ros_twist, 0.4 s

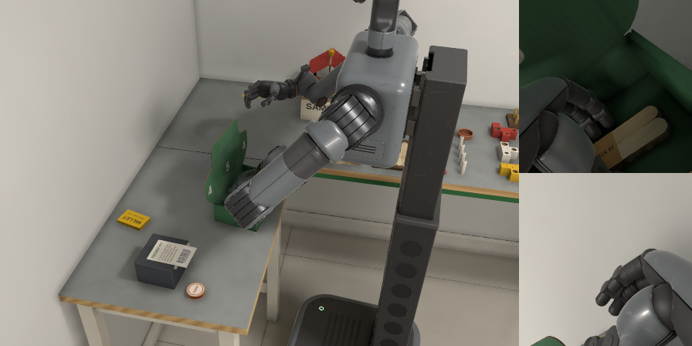R 435 -236 250, 14 99 -8, 98 -13 12, 34, tips 17 21 124, 26 72 125, 6 72 124, -15 73 121. L 390 -21 19, 1 0 -100, -100 9 -1, 50, tips 17 -13 123, 27 -80 125, 6 -78 124, -15 -79 121. Base. Camera -43 1265 1152, 24 -76 -61, -96 -30 -1

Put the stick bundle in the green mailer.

right_twist: {linear: {x: 0.000, y: 0.000, z: 0.000}, angular: {x: 0.00, y: 0.00, z: 0.00}}
right_gripper: {position: 0.034}
right_thumb: {thumb_x: 0.000, thumb_y: 0.000, thumb_z: 0.000}
right_index: {index_x: 0.000, index_y: 0.000, index_z: 0.000}
right_middle: {middle_x: 0.000, middle_y: 0.000, middle_z: 0.000}
right_ring: {ring_x: 0.000, ring_y: 0.000, ring_z: 0.000}
left_twist: {linear: {x: 0.000, y: -0.001, z: 0.010}, angular: {x: -0.01, y: 0.00, z: 0.00}}
left_gripper: {position: 0.051}
left_thumb: {thumb_x: 0.000, thumb_y: -0.010, thumb_z: 0.000}
left_index: {index_x: -0.001, index_y: 0.003, index_z: 0.000}
left_middle: {middle_x: 0.000, middle_y: 0.000, middle_z: 0.000}
left_ring: {ring_x: 0.000, ring_y: 0.000, ring_z: 0.000}
cmd_vel: {linear: {x: 0.000, y: 0.000}, angular: {z: 0.000}}
